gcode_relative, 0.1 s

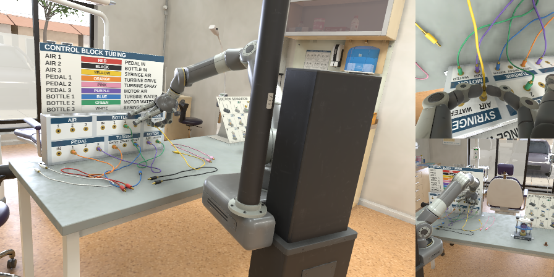R 788 141 982, 33 36 -87, -31 91 26, 5, tips 0 -16 158, 30 123 158, 0 12 161, -30 126 156. Base. Camera -573 540 1283, 87 -44 -24, -43 -90 10

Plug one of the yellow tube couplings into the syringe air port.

G91 G1 X3.0 Y1.8 Z0.1 A0.0 B0.0 C0.0 S0.0
